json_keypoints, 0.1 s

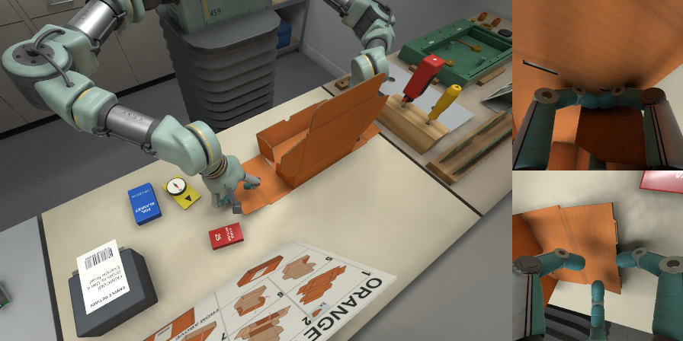R 526 -234 30, -4 33 -94, -63 -74 -23, 40, tips 0 -26 132, 27 18 136, -22 13 132. L 550 93 0, 11 -22 -97, 54 83 -13, 1, tips 0 8 128, 6 -2 128, -10 -7 130. Base. Camera 808 -365 578, -46 30 -84, 54 84 1
{"right": {"points": [530.6, -273.7, 143.4, 544.9, -212.0, 37.1, 507.2, -256.7, 23.1], "thumb": [0.0, -25.8, 132.4], "index": [27.5, 18.2, 136.0], "middle": [-21.8, 13.0, 132.1]}, "left": {"points": [536.1, 119.2, 116.4, 555.7, 101.6, -1.2, 544.1, 83.7, 1.5], "thumb": [0.0, 7.9, 127.7], "index": [5.6, -2.2, 127.7], "middle": [-10.2, -6.9, 130.4]}, "base": [0.0, 0.0, 0.000]}

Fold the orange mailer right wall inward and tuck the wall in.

{"right": {"points": [533.9, -266.7, 163.6, 540.5, -202.3, 60.2, 512.5, -234.8, 47.8], "thumb": [0.0, -25.3, 132.3], "index": [19.0, 7.7, 131.5], "middle": [-21.9, 13.1, 132.0]}, "left": {"points": [536.5, 118.5, 98.3, 555.1, 101.2, -19.5, 543.4, 83.4, -16.8], "thumb": [0.0, -3.4, 120.7], "index": [-10.5, 6.2, 114.4], "middle": [9.5, 5.6, 114.1]}, "base": [0.0, 0.1, 0.000]}
